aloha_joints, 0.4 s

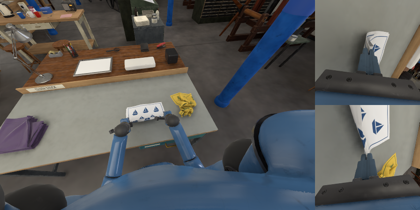R joints -12 -11 117 -8 -69 102, 491 -158 914, 61 0 -79, 79 0 61, 2. L joints -16 -11 117 -10 -70 -74, 490 139 916, 61 0 -79, 79 0 61, 3. Torso joints 740. Base. Head -11 55. Camera 101 -14 1656, 56 -11 -82, -20 -98 0
[-0.272, -0.187, 2.037, -0.174, -1.218, -1.290, 0.03, -0.210, -0.198, 2.042, -0.139, -1.204, 1.786, 0.03, 0.740, 0.000, 0.000, 0.000, -0.197, 0.962]

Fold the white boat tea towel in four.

[-0.320, -0.298, 2.020, -0.241, -1.056, -1.206, 0.03, -0.238, -0.312, 2.028, -0.178, -1.032, 1.847, 0.02, 0.741, 0.000, 0.000, 0.000, -0.197, 0.962]
